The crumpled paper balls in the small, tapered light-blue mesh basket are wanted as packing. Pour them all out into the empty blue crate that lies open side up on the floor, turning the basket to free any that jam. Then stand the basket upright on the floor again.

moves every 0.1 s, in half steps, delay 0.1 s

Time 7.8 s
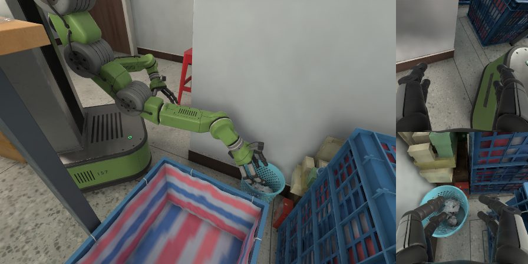C541 R569642355568571480463509407063t518460647i518539647m482539647r482461647e453583383 L462640469538572442428484433126t518574647i518426647m482426647r482574647e368587474

R500532500e500536500 Le498530499
R500534500e500536500 Le498530499
R500534500e500534500 Le500528500
R498534499e500532500 Le500526500
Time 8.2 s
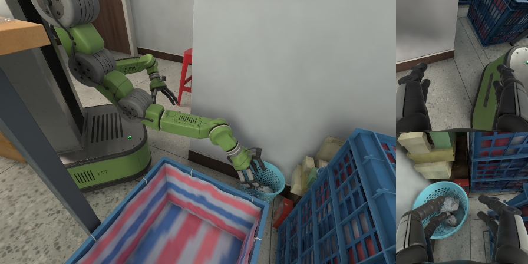C541 R569650356568571480463509407063t518460647i518539647m482539647r482461647e453591383 L462640469538572442428484433126t518574647i518426647m482426647r482574647e368593474

R500528500e500530500 L500500500e502526501
R499522502e500528500 Le502524501
R499512502e497520500 Le500516500
Re500508500
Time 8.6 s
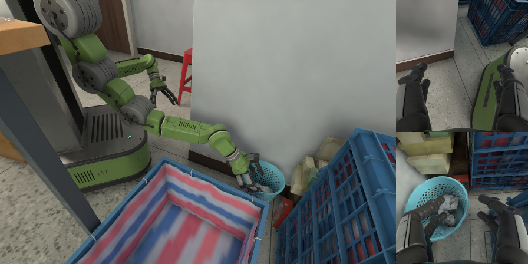C541 R569655356568571480463509407063t518460647i518539647m482539647r482461647e452597383 L462640469538572442428484433126t518574647i518426647m482426647r482574647e368598474

hold
R500500500
hold
hold
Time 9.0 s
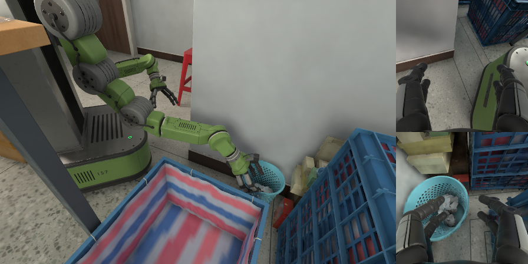C541 R570655356568571480463509407063t518460647i518539647m482539647r482461647e453597383 L462640469538572442428484433126t518574647i518426647m482426647r482574647e368598474

R505514496t500503500i500497500m500497500r500503500
R513532492t500509500i500491500m500491500r500509500
R518546489t500512500i500488500m500488500r500512500
R520548487t500512500i500488500m500488500r500512500
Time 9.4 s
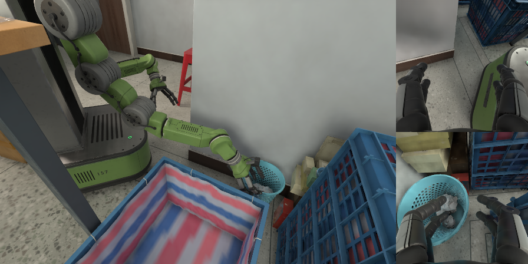C541 R572661354568571480463509407049t518468647i518533647m482533647r482468647e457596381 L462640469538572442428484433126t518574647i518426647m482426647r482574647e368598474

R518546489t500504499i500493499m500493499r500507499
R516538489t500515495i500478493m500478493r500522493
R513530492t500502499i500497499m500497499r500503499
R509522494t500512497i500484495m500484495r500516495
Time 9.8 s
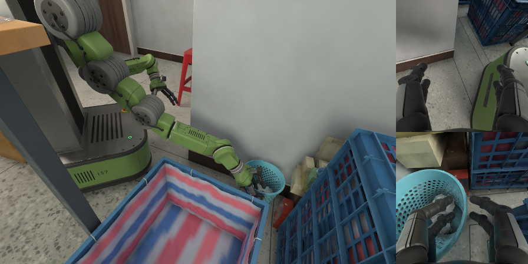C541 R576670352568571480463509407019t518481644i518516644m482516644r482484644e466592379 L462641469538572442428484433126t518574647i518426647m482426647r482574647e368598474

R504510498t500496503i500507503m500507503r500493503
hold
hold
hold
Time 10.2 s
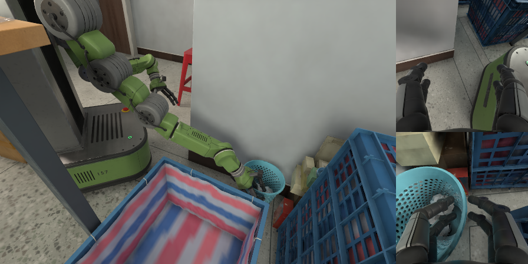C541 R576672352568571480463509407028t518477647i518521646m482521646r482479646e467591379 L462641469538572442428484433126t518574647i518426647m482426647r482574647e368598474

hold
hold
hold
R500496500
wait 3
Rt500506500i500495500m500495500r500505500
hold
Rt500506500i500495500m500495500r500505500
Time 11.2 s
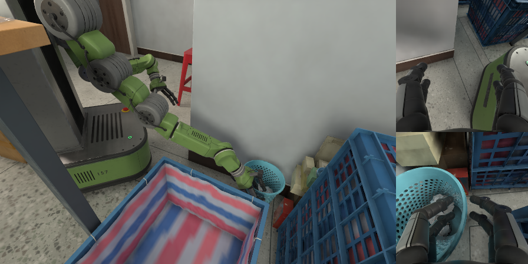C541 R577671352568571480463509407025t518480647i518521647m482521647r482479647e467591379 L462641469538572442428484433126t518574647i518426647m482426647r482574647e368598474

Rt500506500i500495500m500495500r500505500
Rt500506500i500495500m500495500r500505500
Rt500506500i500495500m500495500r500505500
Rt500506500i500495500m500495500r500505500
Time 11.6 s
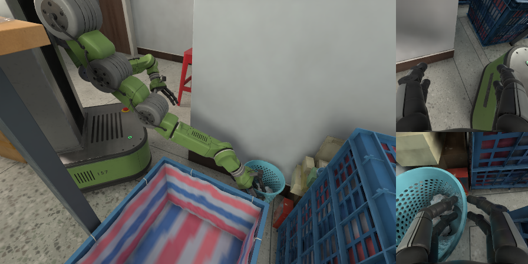C541 R577671352568571480463509407011t518488647i518515647m482515647r482485647e467591379 L462641469538572442428483433126t518574647i518426647m482426647r482574647e368598474

Rt500506500i500495500m500495500r500505500
Rt500506500i500495500m500495500r500505500
Rt500500499i500495500m500495500r500505500
R496486499i500499500m500495500r500505500
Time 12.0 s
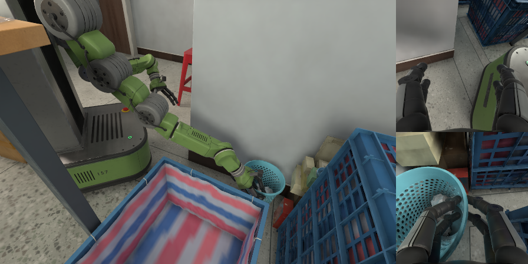C541 R577671352568571480463509407001t518493648i518510647m482510647r482491647e467591379 L462641469538572442428484433126t518574647i518426647m482426647r482574647e368598474

R488466499t500509496i500491496m500492496r500508496
R482440497t500522489i500475485m500476485r500525485
R472416497t500532481i500462473m500462472r500538472
R468398496t500533478i500459469m500458467r500539469
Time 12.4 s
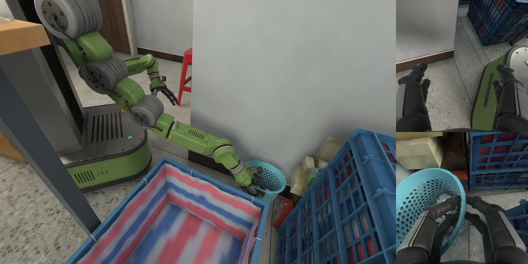C541 R573663351567571480463508407000t518494646i518507646m482508646r482495646e458595380 L462641469538572442428483433126t518574647i518426647m482426647r482574647e368598474

R465390497
R466386495
R468386493500502497500
R468384489500504497500
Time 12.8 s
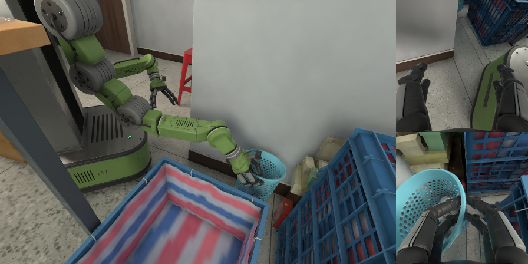C541 R566640350568571480463508407000t518495646i518507645m482508646r482495645e448596382 L462641469538572442428483433126t518574647i518426647m482426647r482574647e368598474

R470386487498506499500
R471384486497508498500
R472386481497508498500
R474384478494510498500
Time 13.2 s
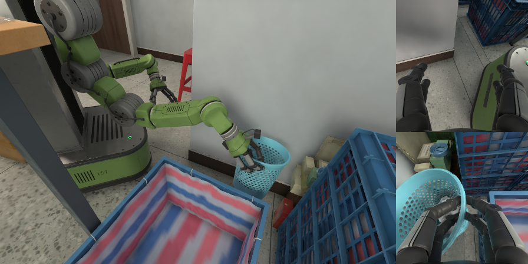C541 R559617347568569475459507409000t518495646i518507645m482508646r482495645e445592382 L462641469538572442428483433126t518574647i518426647m482426647r482574647e368598474

R475386477494510498500
R472388474494512498500
R468390466491514498500
R459400457486514499500
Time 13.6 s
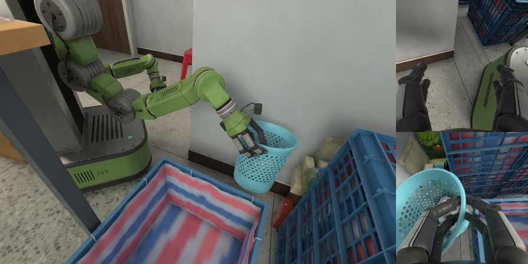C541 R553593342567567467453503412000t518495646i518507645m482508646r482495645e447587381 L462641469538572442428483433126t518574647i518426647m482426647r482574647e368598474

R448414446482516501500
R436432435478516506500
R429446427476516512500
R424464424474516515500
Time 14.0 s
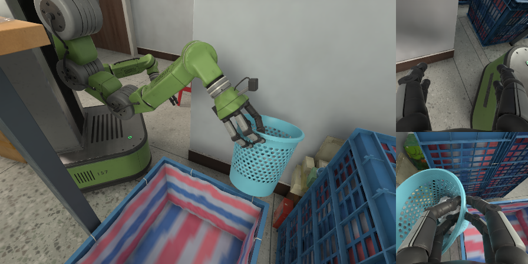C541 R541577329560563451444489418000t518495646i518507645m482508646r482495645e446584380 L462641469538572442428483433126t518574647i518426647m482426647r482574647e368598474

R421476422472516517500
R420490420473516523500
R420498420474516525500
R423506423475516527500
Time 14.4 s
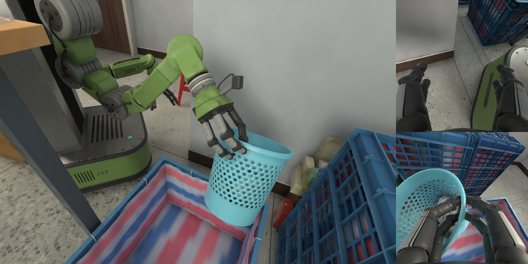C541 R524573312545559433439466428000t518495646i518507645m482508646r482495645e442585378 L462641469538572442428483433126t518574647i518426647m482426647r482574647e368598474

R430508430477514528500
R440508440480512527500
R453506453484510525500
R466504465486506522500
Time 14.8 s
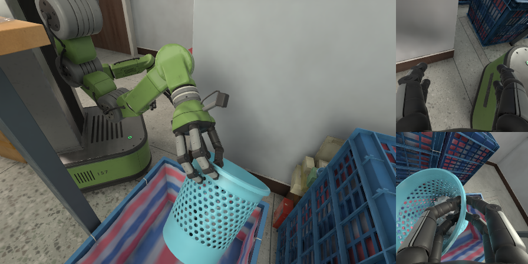C541 R510575298528555421442444440000t518495646i518507645m482507646r482495645e440587377 L462641469538572442428484433126t518574647i518426647m482426647r482574647e368598474

R475502474488504519500
R483500482490502513500
R493498492495502506500
hold
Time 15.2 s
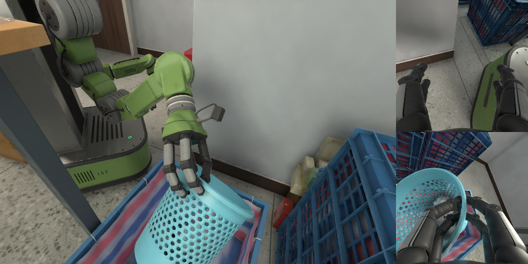C541 R505576293519552417448434446000t518495646i518507645m482507646r482495645e440587377 L462641469538572442428484433126t518574647i518426647m482426647r482574647e368598474

hold
hold
R492498491494500508500
R484500481490500520500
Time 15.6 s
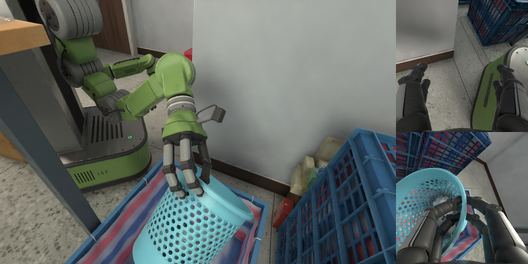C541 R505576292518552417449433447000t518495646i518507646m482507646r482495645e440588377 L462641469538572442428484433126t518574647i518426647m482426647r482574647e368598474

R479500474485502531500
R479500472481502538500t501530479
R485500476482500544500
R490502483484498545500
